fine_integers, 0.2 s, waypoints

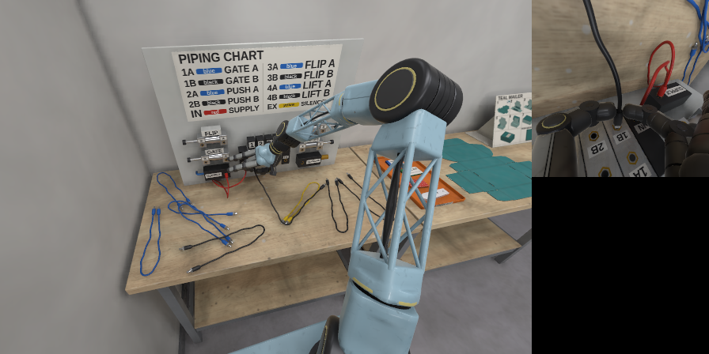R 821 8 100, 36 44 -82, -2 88 47, 9, tips 0 -18 158, 30 123 158, 0 14 161, -30 119 162. Base. Head -16 40. Camera 22 180 750, 74 -21 -64, -28 -96 0
82112,755,10015,998,26907,6706,865,0,-1816,15840,3034,12320,15807,0,1379,16059,-3034,11943,16162,0,0,0,-2809,6981

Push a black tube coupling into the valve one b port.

82109,777,10019,997,26910,6708,307,0,-2016,15740,3034,12481,15659,0,779,15959,-3034,12456,15671,7,1,0,-2815,6983
